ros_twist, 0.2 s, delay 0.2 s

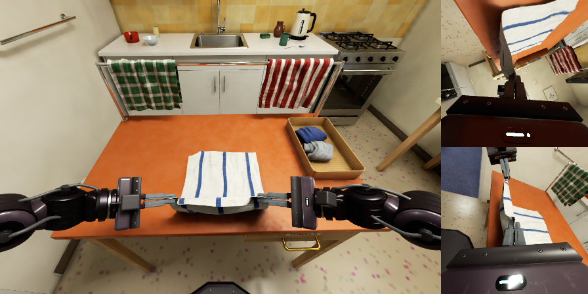R 350 -111 994, 30 85 -43, 88 -7 48, 2. L 350 133 992, 31 -85 -43, 88 8 48, 2. Base. Head 0 46. Camera 134 0 1410, 69 0 -72, 0 -100 0

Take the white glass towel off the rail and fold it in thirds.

right_twist: {linear: {x: 0.048, y: -0.012, z: -0.006}, angular: {x: 0.09, y: 0.57, z: -0.31}}
right_gripper: {position: 0.000}
left_twist: {linear: {x: 0.049, y: -0.016, z: -0.001}, angular: {x: -0.10, y: 0.57, z: 0.27}}
left_gripper: {position: 0.000}
cmd_vel: {linear: {x: 0.000, y: 0.000}, angular: {z: 0.00}}
head: {pan: 0.00, tilt: 0.00}
